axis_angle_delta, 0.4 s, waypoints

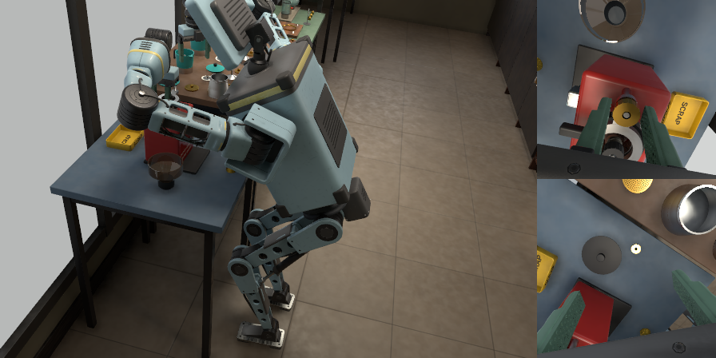R 445 -258 1055, 1 0 -100, -70 -71 -1, 95. L 445 57 1023, 0 1 -100, 100 4 0, 33. Base. Camera -181 1443 1837, 14 -79 -59, -97 -23 9

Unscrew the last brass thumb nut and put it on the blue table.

right position: 0.0 0.0 0.0
left position: -0.1 0.0 0.0; rotation: 0.00 0.00 -1.00 55.4
